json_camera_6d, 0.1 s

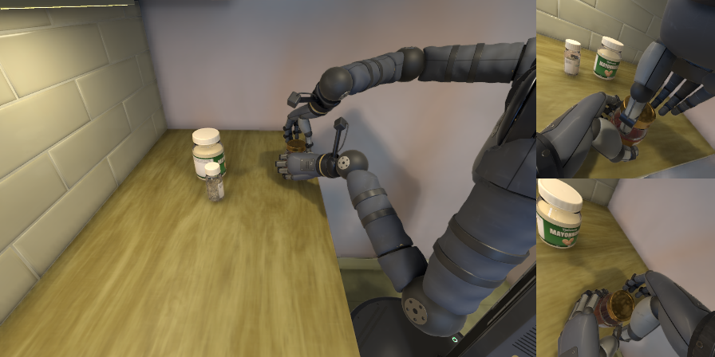R 87 -104 762, -1 82 57, -50 -50 71, 70, tips 7 4 123, 23 87 125, 6 91 126, -13 88 122, -27 93 108. L 85 -56 795, -4 -6 100, 100 -2 4, 67, tips 11 -6 124, 23 -88 126, 6 -89 125, -11 -89 121, -28 -84 109. Camera 450, 1 -82 -57
{"right": {"position": [0.087, -0.104, 0.762], "rotation": [-0.866, 0.279, -0.414, -0.499, -0.501, 0.707], "gripper": 0.070, "thumb": [0.007, 0.004, 0.123], "index": [0.023, 0.087, 0.125], "middle": [0.006, 0.091, 0.126], "ring": [-0.013, 0.088, 0.122], "little": [-0.027, 0.093, 0.108]}, "left": {"position": [0.085, -0.056, 0.795], "rotation": [-0.020, -0.998, -0.064, 0.999, -0.023, 0.043], "gripper": 0.067, "thumb": [0.011, -0.006, 0.124], "index": [0.023, -0.088, 0.126], "middle": [0.006, -0.089, 0.125], "ring": [-0.011, -0.089, 0.121], "little": [-0.028, -0.084, 0.109]}}

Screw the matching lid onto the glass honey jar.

{"right": {"position": [0.086, -0.108, 0.759], "rotation": [-0.868, 0.279, -0.411, -0.497, -0.501, 0.709], "gripper": 0.090, "thumb": [0.014, -0.005, 0.124], "index": [0.021, 0.099, 0.125], "middle": [0.004, 0.101, 0.126], "ring": [-0.013, 0.099, 0.121], "little": [-0.028, 0.104, 0.103]}, "left": {"position": [0.085, -0.056, 0.794], "rotation": [-0.022, -0.998, -0.066, 0.999, -0.025, 0.046], "gripper": 0.049, "thumb": [0.017, -0.030, 0.122], "index": [0.021, -0.077, 0.125], "middle": [0.004, -0.083, 0.125], "ring": [-0.012, -0.082, 0.121], "little": [-0.028, -0.084, 0.109]}}
